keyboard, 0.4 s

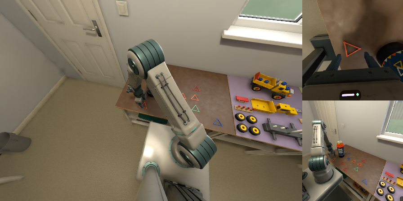R -63 749 394, 20 98 -5, 24 0 97, 73. Base. Camera 1538, 0 87 48, 100 0 0

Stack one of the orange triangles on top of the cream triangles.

> d1 f5 w2
